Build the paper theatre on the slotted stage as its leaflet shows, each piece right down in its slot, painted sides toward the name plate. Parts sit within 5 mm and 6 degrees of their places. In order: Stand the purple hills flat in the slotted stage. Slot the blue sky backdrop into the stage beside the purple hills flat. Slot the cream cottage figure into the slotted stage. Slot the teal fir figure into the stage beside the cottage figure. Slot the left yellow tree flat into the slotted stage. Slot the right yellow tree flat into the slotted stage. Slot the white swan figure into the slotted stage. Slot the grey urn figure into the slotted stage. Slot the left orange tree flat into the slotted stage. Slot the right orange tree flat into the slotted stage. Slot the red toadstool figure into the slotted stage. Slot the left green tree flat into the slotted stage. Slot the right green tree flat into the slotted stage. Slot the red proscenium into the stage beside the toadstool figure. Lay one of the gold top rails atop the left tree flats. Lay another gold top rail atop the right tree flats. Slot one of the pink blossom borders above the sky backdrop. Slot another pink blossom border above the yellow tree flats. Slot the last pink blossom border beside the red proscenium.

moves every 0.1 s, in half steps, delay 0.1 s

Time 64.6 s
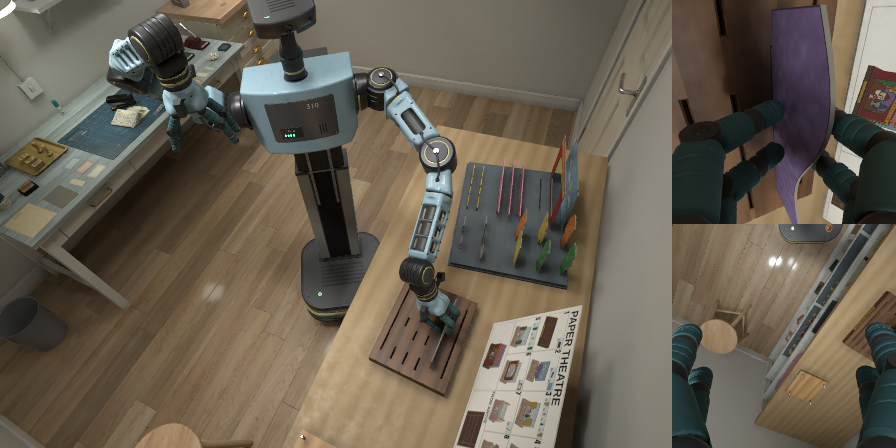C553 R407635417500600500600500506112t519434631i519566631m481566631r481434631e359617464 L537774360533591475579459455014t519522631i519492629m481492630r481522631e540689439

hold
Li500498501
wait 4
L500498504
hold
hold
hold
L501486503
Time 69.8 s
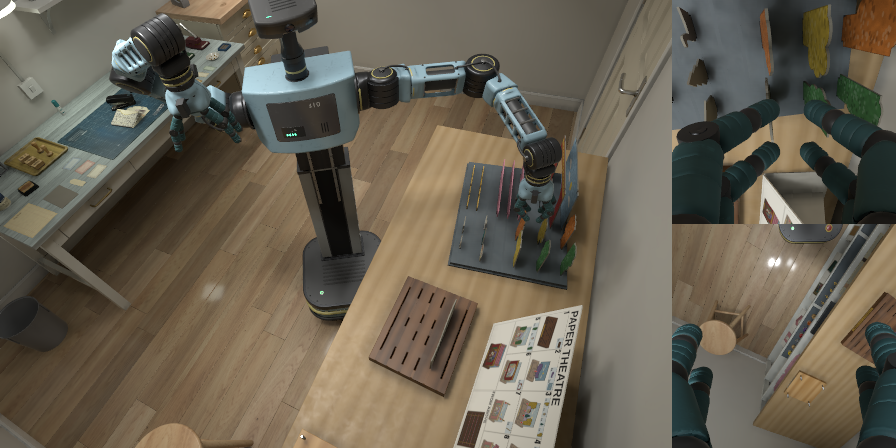C553 R409636419501600501600499506112t519434631i519566631m481566631r481434631e363617467 L608738425512599493591486461016t519521631i519489631m481489631r481521631e580674503

B474534504
B481524503
B491511501
hold
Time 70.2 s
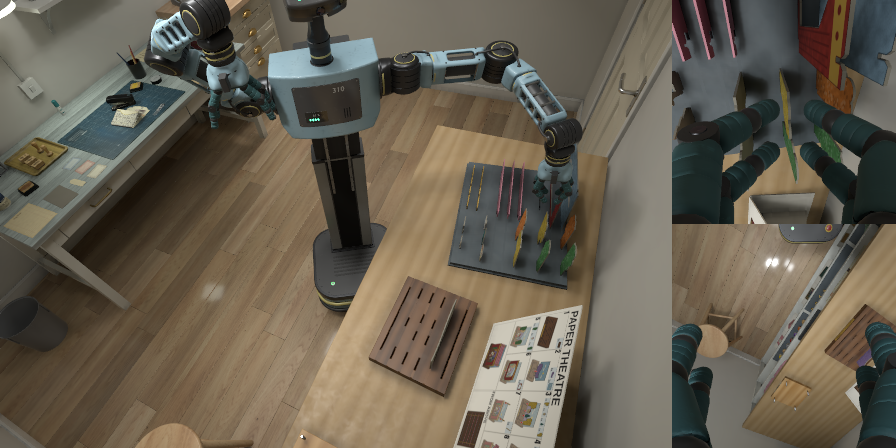C553 R428634434499600499600501507112t519434631i519566631m481566631r481434631e376617477 L626740441511599491592487463016t519521631i519489631m481489631r481521631e593674516

hold
hold
L508502507
hold
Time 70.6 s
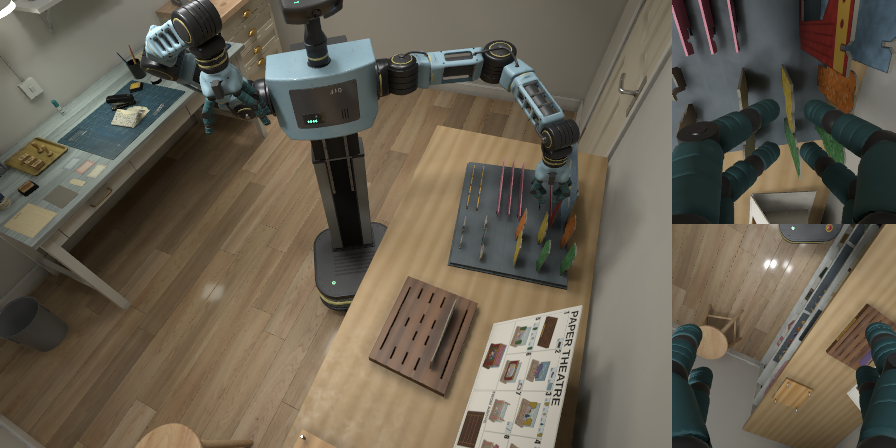C553 R423636430501600501600499507112t519434631i519566631m481566631r481434631e376617478 L622738438512599493592486462016t519521631i519489631m481489631r481521631e593674516

hold
hold
hold
hold
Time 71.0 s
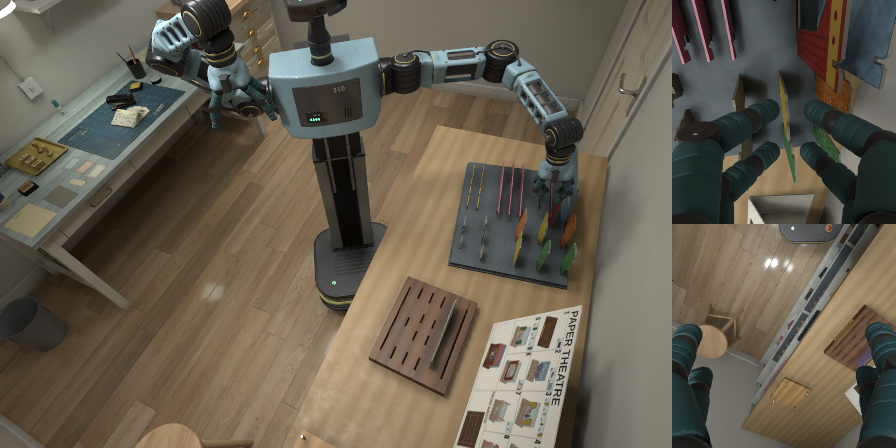C553 R427635432500600500600500507112t519434631i519566631m481566631r481434631e377617478 L625739440511599492592486463016t519521631i519489631m481489631r481521631e594674516

hold
hold
hold
L511490515
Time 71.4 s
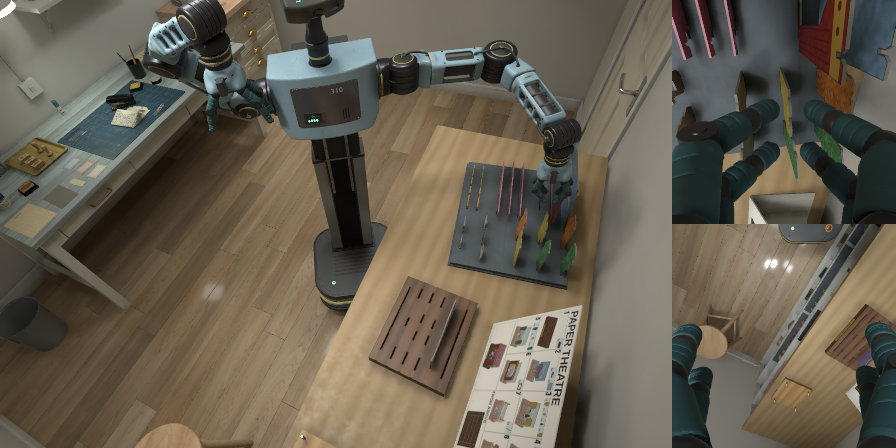C553 R425635431500600500600500507112t519434631i519566631m481566631r481434631e377617478 L624739439512599492592486463016t519521631i519489631m481489631r481521631e594674516

L523482524502500501500
L540470540503498503500
L554462554502498505500
L571456570503496508500
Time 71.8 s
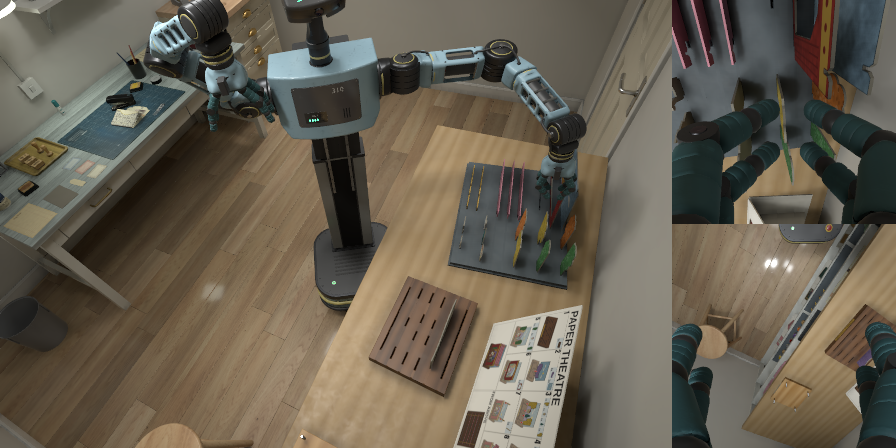C553 R425635431500600500600500507112t519434631i519566631m481566631r481434631e377617478 L628737443511599493592487463016t519521631i519489631m481489631r481521631e593674518

L584456581505494509500
L593464590507494509500
L596478593507494509500
L591498589507494509500
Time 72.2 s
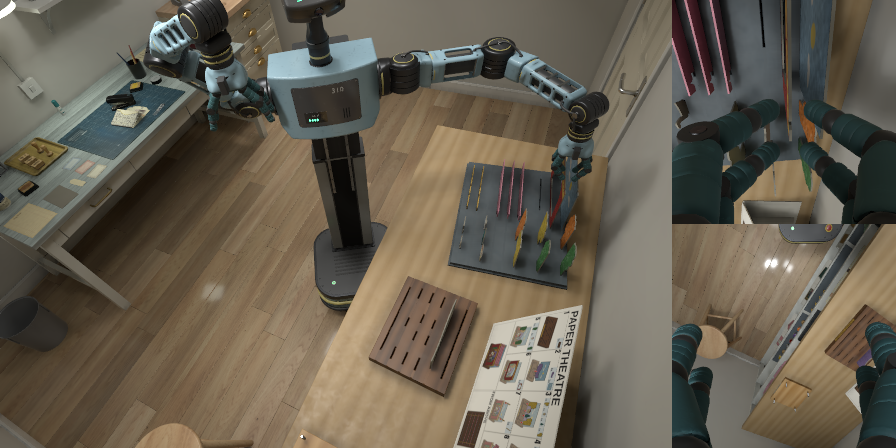C553 R425635432500600500600500507112t519434631i519566631m481566631r481434631e377617478 L641730455506600495593493465016t519521631i519489631m481489631r481521631e593673520

L580518580506496507500
L562534564505496504500
L544542546506498502500
L525538528
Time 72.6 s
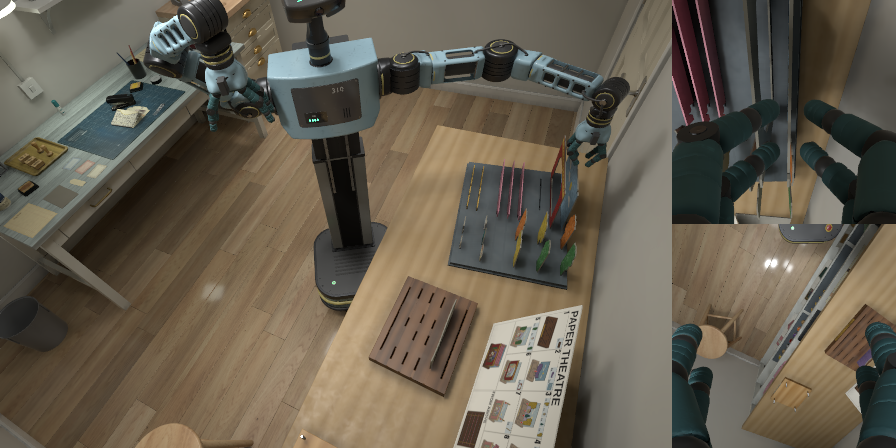C553 R425635431500600500600500507112t519434631i519566631m481566631r481434631e377617478 L654732468500600498594499467016t519521631i519489631m481489631r481521631e594673516

L513530516
L503518508
hold
hold
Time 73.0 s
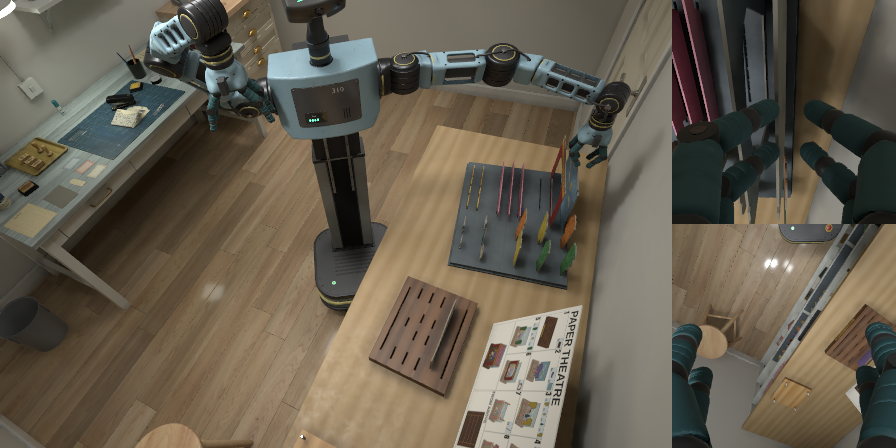C553 R425635431500600500600500507112t519434631i519566631m481566631r481434631e376617478 L658738471500600500595500468016t519521631i519489631m481489631r481521631e594674512

hold
hold
L488500502
L480502501500498500500
L482508501
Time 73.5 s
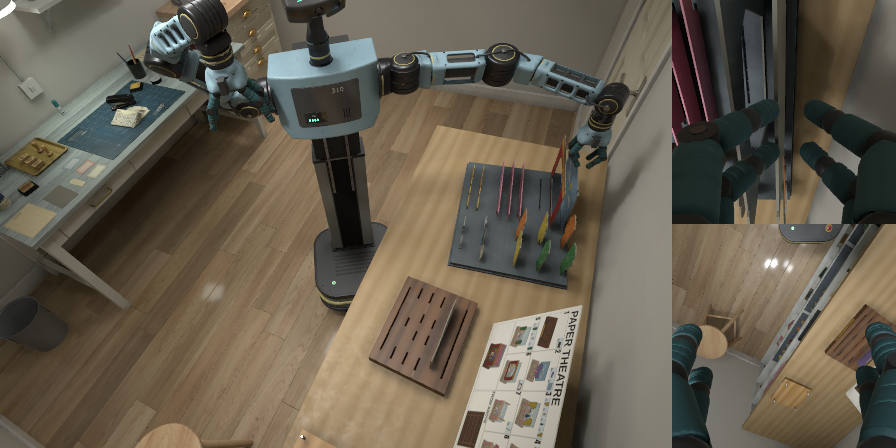C553 R425635432500600500600500507112t519434631i519566631m481566631r481434631e377617478 L658738471500600500595500468016t519521631i519489631m481489631r481521631e594674512

L487514501
L492518503
L497520501
L507518499
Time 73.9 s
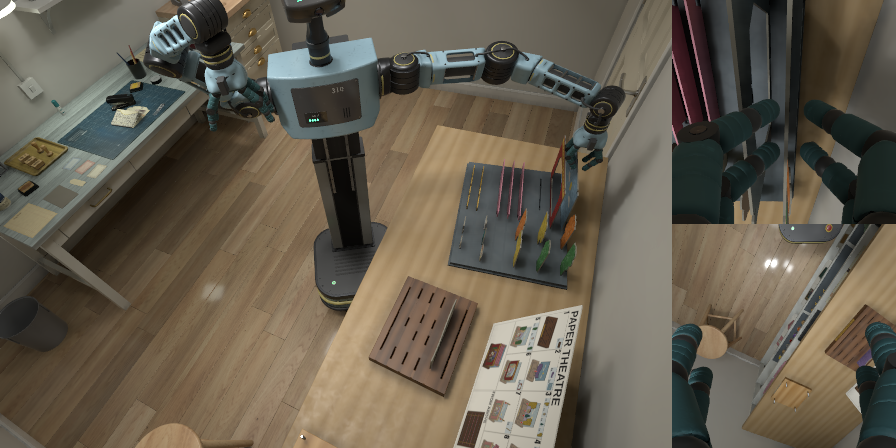C553 R425635432500600500600500507112t519434631i519566631m481566631r481434631e377617478 L656740471500600500595500469016t519521631i519489631m481489631r481521631e594674515

L515514495
L514514497
L507514499
L502510501
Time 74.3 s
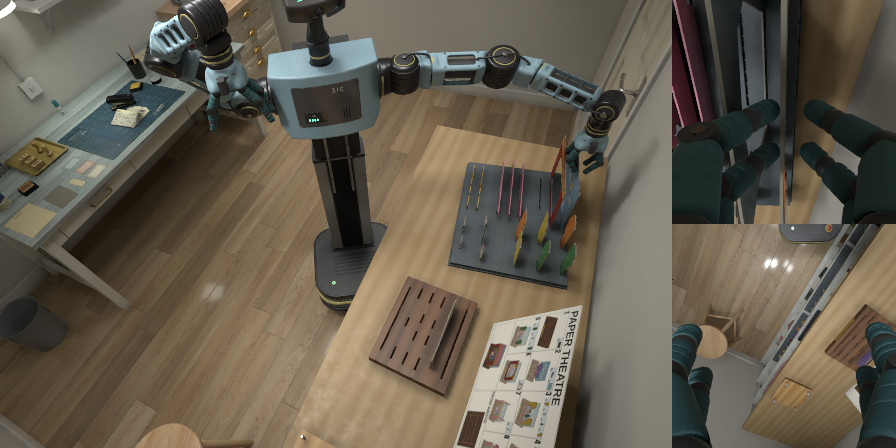C553 R425635431500600500600500507112t519434631i519566631m481566631r481434631e377617478 L658744470500600500595500469016t519521631i519489631m481489631r481521631e594675510

hold
L498500504498500499500
hold
hold
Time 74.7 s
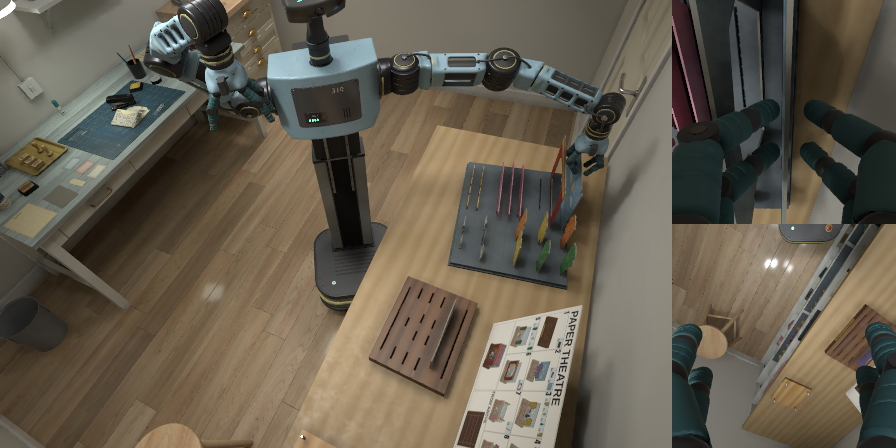C553 R425635432500600500600500507112t519434631i519566631m481566631r481434631e376617478 L658745470500600500595500468016t519521631i519489631m481489631r481521631e593675509

hold
Lt500496502i500507497m500507497r500497501
hold
Lt500496502i500507497m500507497
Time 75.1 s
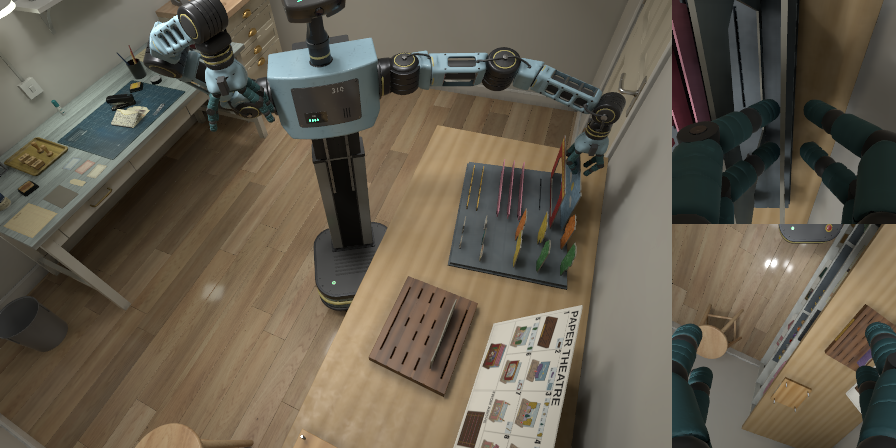C553 R425635432500600500600500507112t519434631i519566631m481566631r481434631e377617478 L658745470500600500595500468015t519521631i519490630m481490631r481520632e593675509

Lt500493500i500507497m500507497r500497501
Lt500492499i500506497m500505497r500496500
Lt500492498m500504497r500495499
Lt500491497i500504497m500504497r500495499
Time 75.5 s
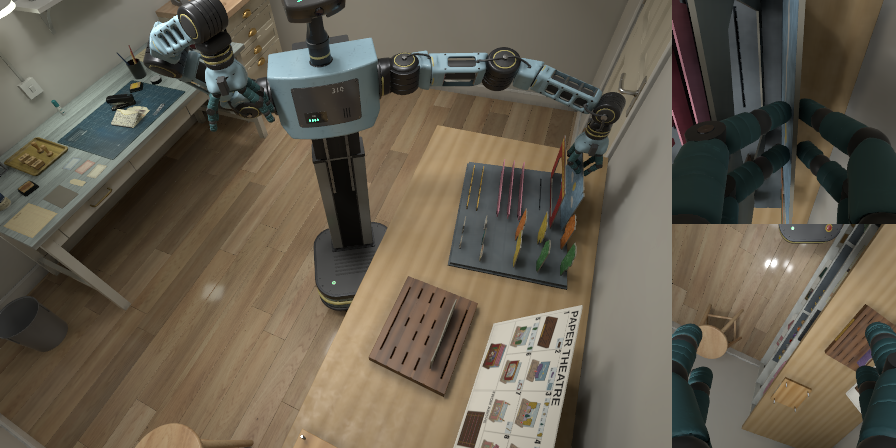C553 R425635432500600500600500507112t519434631i519566631m481566631r481434631e376617478 L658745470500600500595500468000t519514633i519498627m481498627r481517633e593675509

Lt500490497i500506497m500506497r500495499
Lt500490496m500506496
Lt500489496r500496500
Lt500488495r500495499
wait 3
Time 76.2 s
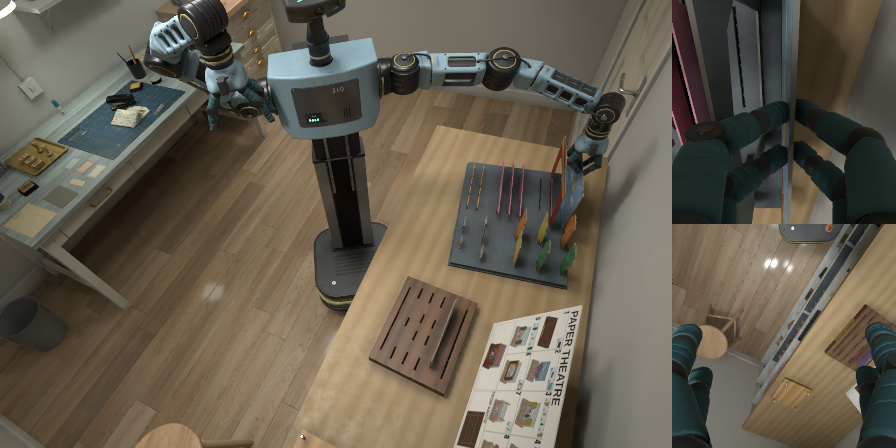C553 R425635432500600500600500507112t519434631i519566631m481566631r481434631e376617478 L659745470500600500595500468000t519511632i519497627m481497627r481512632e593675509

hold
L495496502
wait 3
L496490500
L496482500
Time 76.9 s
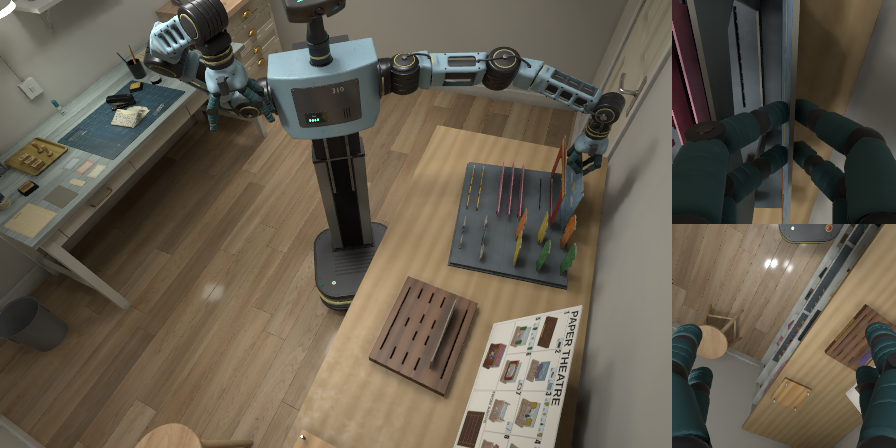C553 R425635432500600500600500507112t519434631i519566631m481566631r481434631e376617478 L658745470500600500595500468000t519511632i519497627m481497627r481512632e593675509

L497472503
L497466503
L497462503
L497464503
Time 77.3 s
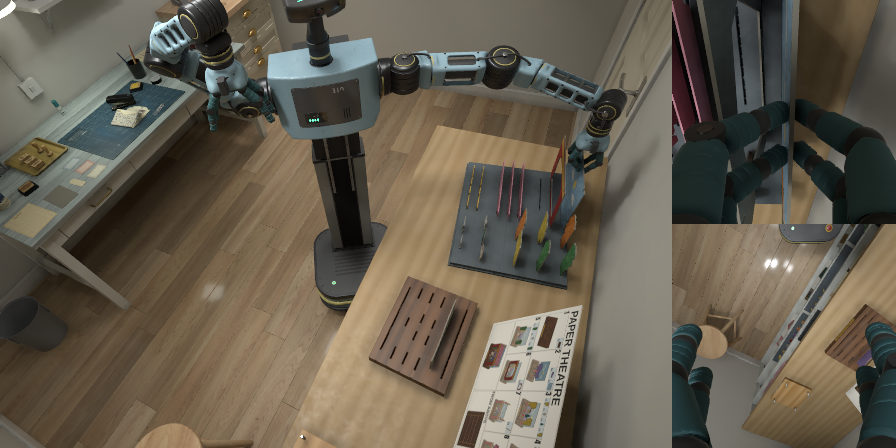C553 R425635431500600500600500507112t519434631i519566631m481566631r481434631e376617478 L658742470500600500595500468000t519511632i519497627m481497627r481512632e594675510

L497474503
hold
L497494503
hold
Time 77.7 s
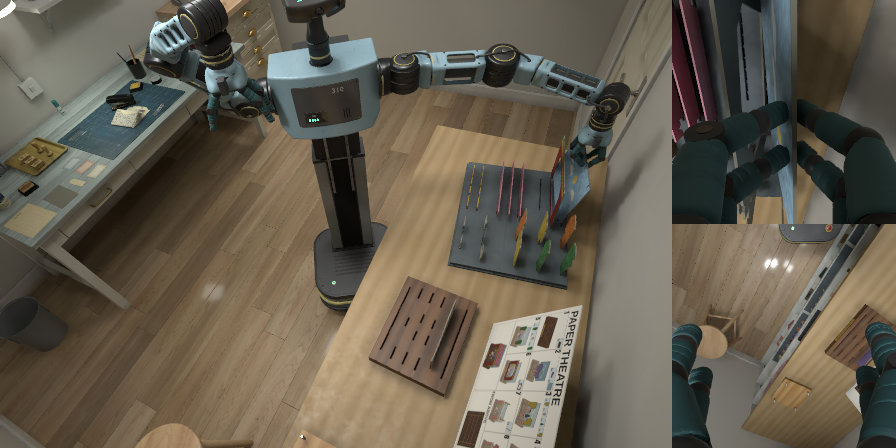C553 R425635432500600500600500507112t519434631i519566631m481566631r481434631e376617478 L658738470500600500595500468000t519510632i519497627m481498626r481513632e594674511

hold
L502482505
L507462509
L514436512
